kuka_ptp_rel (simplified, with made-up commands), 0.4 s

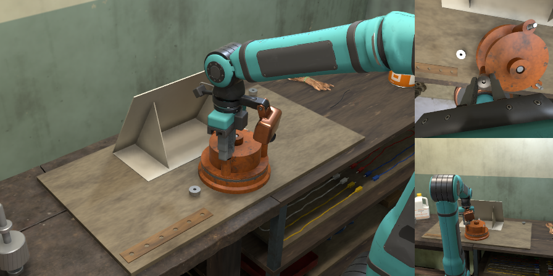R joints -9 -16 129 0 67 168, 462 65 122, -1 0 -100, 37 -93 0, 27. Camera -312 791 841, 64 -55 -54, -65 -76 0

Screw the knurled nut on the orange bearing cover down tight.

PTP_REL {A1 -0.03, A2 -0.05, A3 0.05, A4 -0.34, A5 -0.21, A6 -28.84}
GRIP(41.5)
